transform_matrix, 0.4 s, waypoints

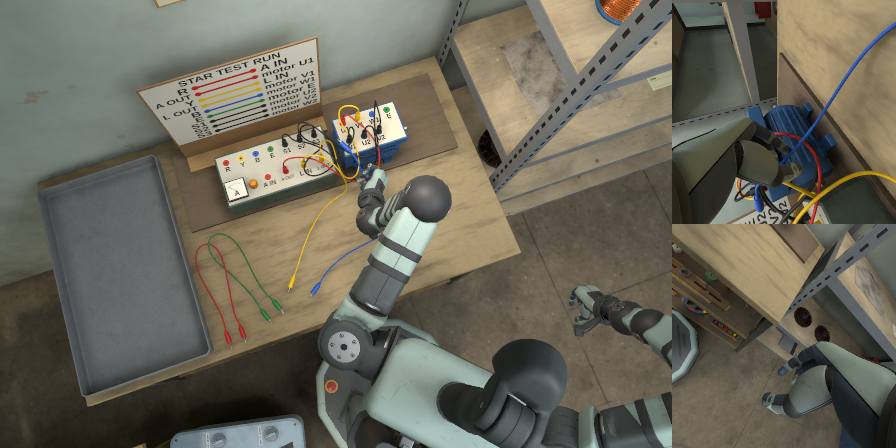R 382 -257 971, -29 -16 -94, 80 49 -33, 17, tips 12 19 104, 13 60 105, 6 36 62, -8 34 55. L 481 356 934, 28 69 -67, -93 38 0, 6, tips 12 -27 105, 13 -53 106, 5 -37 62, -8 -34 56. Base. Camera 39 218 2268, 21 11 -97, 44 -90 0
right matrix: -0.520 0.803 -0.292 0.382 0.854 0.493 -0.165 -0.257 0.012 -0.335 -0.942 0.971; gripper: 0.017; thumb: 0.012 0.019 0.104; index: 0.013 0.060 0.105; middle: 0.006 0.036 0.062; ring: -0.008 0.034 0.055
left matrix: -0.254 -0.927 0.278 0.481 -0.622 0.376 0.687 0.356 -0.741 0.002 -0.671 0.934; gripper: 0.006; thumb: 0.012 -0.027 0.105; index: 0.013 -0.053 0.106; middle: 0.005 -0.037 0.062; ring: -0.008 -0.034 0.056
base: 0.000 0.000 0.000

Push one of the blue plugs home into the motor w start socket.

right matrix: -0.520 0.803 -0.292 0.382 0.854 0.493 -0.165 -0.257 0.011 -0.335 -0.942 0.971; gripper: 0.016
left matrix: -0.254 -0.926 0.278 0.481 -0.622 0.376 0.687 0.357 -0.741 0.002 -0.672 0.934; gripper: 0.000; thumb: 0.012 -0.031 0.105; index: 0.013 -0.048 0.106; middle: 0.005 -0.037 0.063
